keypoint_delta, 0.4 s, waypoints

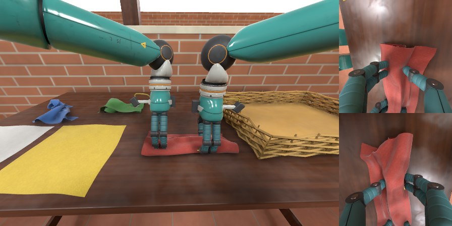R 104 241 258, 0 100 -5, -1 -5 -100, 37, tips 0 -27 145, 12 26 147, -12 27 147. L -26 236 261, 0 96 -29, 2 29 96, 31, tips 0 25 146, 12 -23 146, -12 -23 146. Base. Head 0 29. Camera 260, 0 48 88, 100 0 0

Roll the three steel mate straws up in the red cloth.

R500501501500501495500501504t500501500i500500500m500500500 L500501500500501504500499496t500501500i500500500m500500500 B500500500
